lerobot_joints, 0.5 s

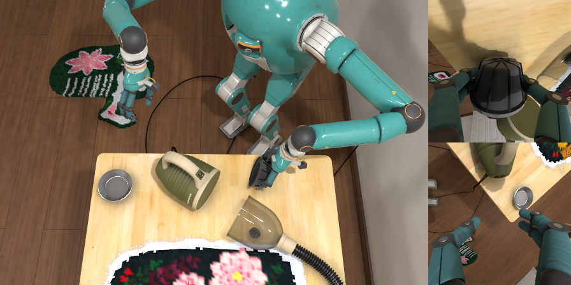R joints 110 41 -47 89 76 -98 56, 587 -13 230, 28 20 -94, 94 16 31, 66, tips 0 -42 146, 12 41 146, -12 41 146. L joints 0 86 21 130 80 -64 -109, 410 356 53, 34 -20 -92, 82 55 18, 64, tips 0 41 145, 12 -36 146, -12 -43 146. Torso joints 372. Camera 878 610 1354, -30 -31 -90, -72 70 0
{"right_j1.pos": 109.6, "right_j2.pos": 41.2, "right_j3.pos": -47.1, "right_j4.pos": 89.2, "right_j5.pos": 76.2, "right_j6.pos": -98.4, "right_j7.pos": 56.4, "right_grip.pos": 53, "right_thumb_x.pos": 0.0, "right_thumb_y.pos": -42.3, "right_thumb_z.pos": 145.8, "right_index_x.pos": 11.5, "right_index_y.pos": 40.8, "right_index_z.pos": 146.4, "right_middle_x.pos": -11.5, "right_middle_y.pos": 41.3, "right_middle_z.pos": 146.2, "left_j1.pos": 0.1, "left_j2.pos": 86.2, "left_j3.pos": 21.3, "left_j4.pos": 129.9, "left_j5.pos": 80.2, "left_j6.pos": -64.4, "left_j7.pos": -108.6, "left_grip.pos": 51, "left_thumb_x.pos": 0.0, "left_thumb_y.pos": 41.3, "left_thumb_z.pos": 145.1, "left_index_x.pos": 11.5, "left_index_y.pos": -36.0, "left_index_z.pos": 146.5, "left_middle_x.pos": -11.5, "left_middle_y.pos": -43.5, "left_middle_z.pos": 146.5, "t1.pos": 371.9}

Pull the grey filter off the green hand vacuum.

{"right_j1.pos": 104.6, "right_j2.pos": 54.2, "right_j3.pos": -44.7, "right_j4.pos": 102.3, "right_j5.pos": 74.9, "right_j6.pos": -101.5, "right_j7.pos": 55.2, "right_grip.pos": 53, "right_thumb_x.pos": 0.0, "right_thumb_y.pos": -42.7, "right_thumb_z.pos": 145.1, "right_index_x.pos": 11.5, "right_index_y.pos": 40.4, "right_index_z.pos": 146.2, "right_middle_x.pos": -11.5, "right_middle_y.pos": 41.0, "right_middle_z.pos": 146.2, "left_j1.pos": -1.3, "left_j2.pos": 83.8, "left_j3.pos": 19.9, "left_j4.pos": 129.4, "left_j5.pos": 78.1, "left_j6.pos": -62.5, "left_j7.pos": -109.4, "left_grip.pos": 54, "left_thumb_x.pos": 0.0, "left_thumb_y.pos": 44.3, "left_thumb_z.pos": 145.2, "left_index_x.pos": 11.5, "left_index_y.pos": -39.4, "left_index_z.pos": 146.6, "left_middle_x.pos": -11.5, "left_middle_y.pos": -46.9, "left_middle_z.pos": 146.5, "t1.pos": 371.9}
